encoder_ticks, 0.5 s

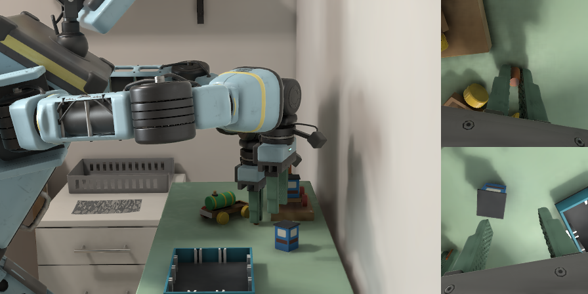R joints 135 47 -100 98 -83 87 -104, 546 -257 104, 0 0 -100, -43 -90 0, 54. L joints 125 -3 -103 70 97 -79 -135, 531 -74 19, -1 0 -100, -45 -89 1, 11. Torso joints 306. Base. Camera 307 -1586 509, 10 97 -21, 99 -10 -2
3583,2578,908,3160,1108,3039,863,54,3473,2014,882,2843,3146,1152,512,11,306,0,0,2048

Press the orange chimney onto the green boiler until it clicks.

3575,2577,904,3158,1104,3033,862,54,3560,2082,933,3008,3193,1092,507,7,311,0,0,2048
